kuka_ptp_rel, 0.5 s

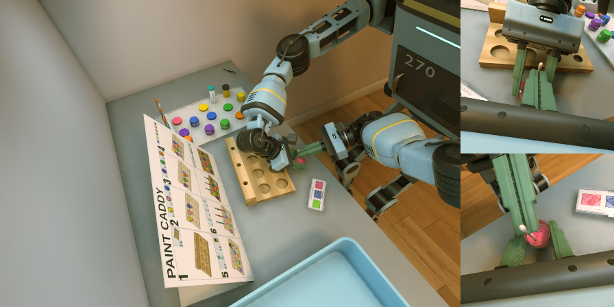R joints 97 10 -94 49 -57 98 -121, 468 -55 20, -71 27 -65, 36 93 -1, 35. L joints 111 3 -127 115 5 -84 -59, 464 -58 58, 84 -31 -44, -35 -94 0, 1. Torso joints 411. Base. Camera 818 270 683, -19 -56 -80, -90 43 -8

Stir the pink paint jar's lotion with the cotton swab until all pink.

R: GRIP(31.2)
L: PTP_REL {A1 -0.61, A2 0.82, A3 -0.53, A4 3.20, A5 -1.15, A6 -2.90, A7 0.28}
L: GRIP(0.0)
